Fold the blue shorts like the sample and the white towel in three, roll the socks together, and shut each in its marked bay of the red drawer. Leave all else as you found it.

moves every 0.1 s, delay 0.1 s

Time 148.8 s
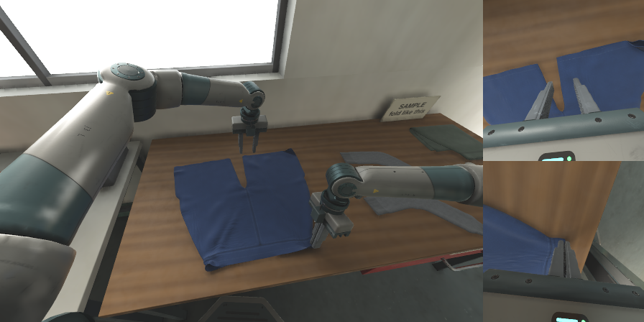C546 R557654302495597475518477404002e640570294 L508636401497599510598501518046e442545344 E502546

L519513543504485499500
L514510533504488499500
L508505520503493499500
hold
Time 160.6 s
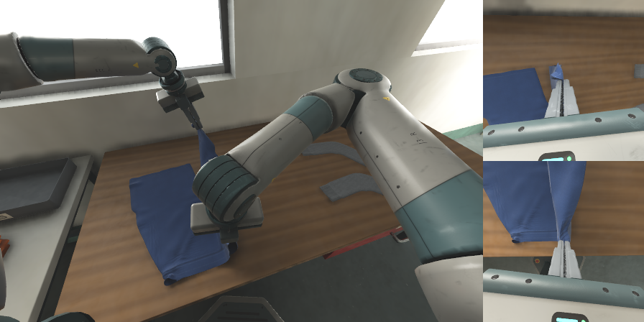C546 R486616295496599513597501523002e556544338 L455601390519595525591473532003e377526322 E502546

R482501491496479496500 L472519488500500495500
R482503492495479497500e486502499 L471517487500500495500
R483505491494479498500e489505499 L471514487500499495500
R484508492493479498500e490509499 L471512487499499496500
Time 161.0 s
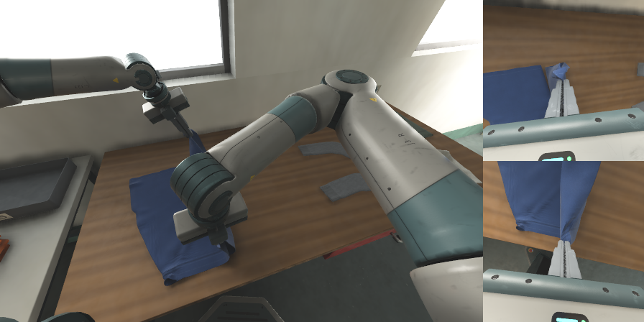C546 R481617293497600507590499543002e551544338 L446606387524594525589468532003e366532315 E502546

R483510492493479498500e489516500 L470511487499500496500e475513478
R483513492493479498500 L469511487499500496500e475512476
R482514492493479498500 L469512487500500496500e475513475
R482515491493479498500 L470513487500500495500e477513475
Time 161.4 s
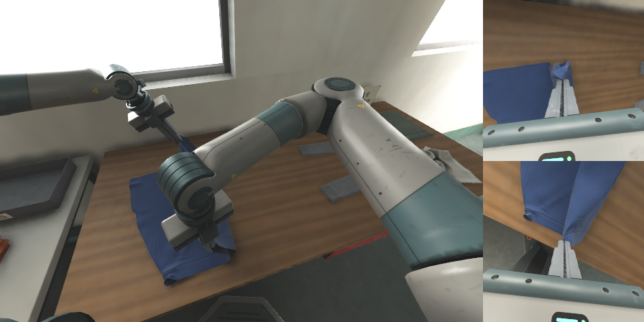C546 R475621291499600498577502563002e546550337 L436611383529593524588464533003e357536307 E502546

R482515492493479499500 L470514487500500495500e478515475
R482516491493479500500 L471517488499500495500
R481516492494478501500 L472519488499500495500
R481517491494478501500 L472522489499500495500
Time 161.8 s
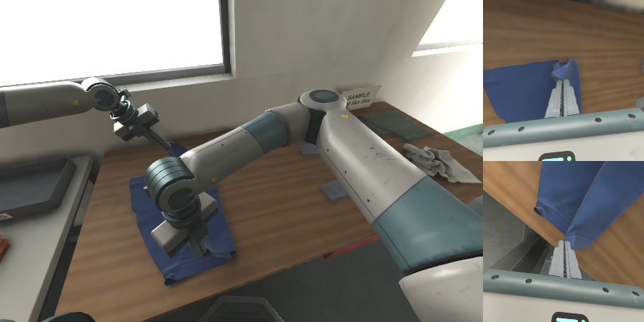C546 R468627288502599490557507582002e541556337 L425617379535591523585459533003e350541298 E502546

R481518491494479501500 L472524489499500495500
R481518491493479501500 L473525488499500495500
R481518491493479502500 L474525489500500495500
R481517491493479502500 L476524489500500495500
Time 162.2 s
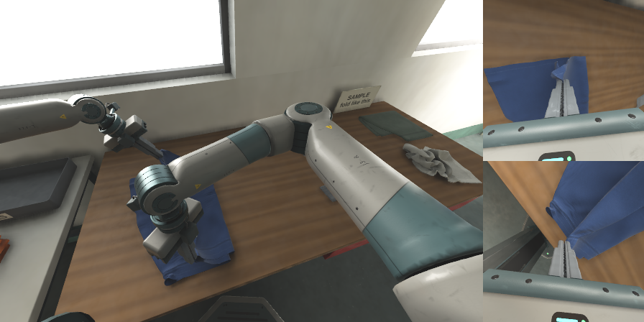C546 R462633286504599483538514591002e535562335 L417625376540589522583455533003e345547291 E502546

R482518491494479502500 L476523490499500495500
R481518491493479503500 L476523489499500494500
R481518491493479504500 L474524489499500494500
R481518491493479504500 L475524489499500493500
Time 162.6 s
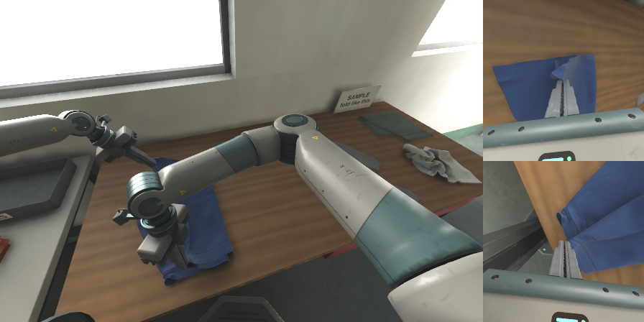C546 R454640283506597476512523597002e529569333 L407634373546586521579449534003e341552285 E502546

R482517491493480504500 L476522490499501493500
R485515492494483503500 L481517492499501494500
R490511493495487503500 L486512494500501495500
R495506495497492502500 L493507496
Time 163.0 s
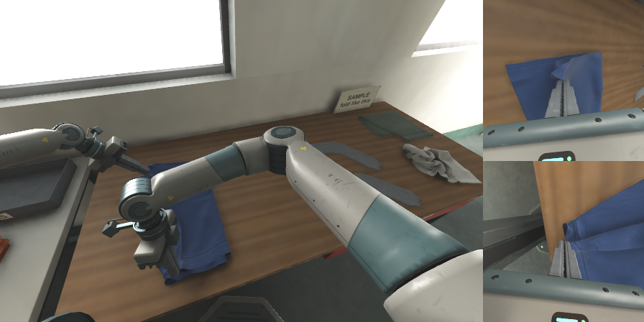C546 R450645281508595471493530595002e524574330 L401641370553583519576444533003e340556281 E502546

R498502497
hold
hold
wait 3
R502499499 L503498500
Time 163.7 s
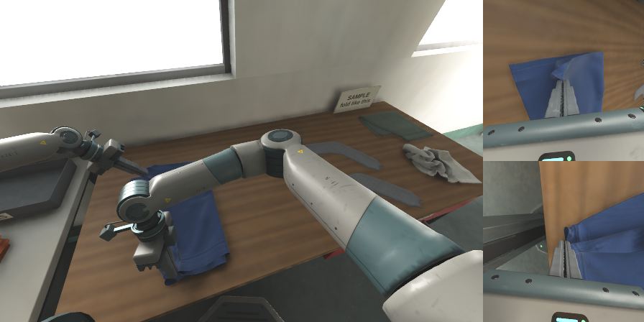C546 R449645281508595470491531595002e523575330 L400641370553583519576444533003e340556281 E502546

L504498500
hold
L502499499
hold
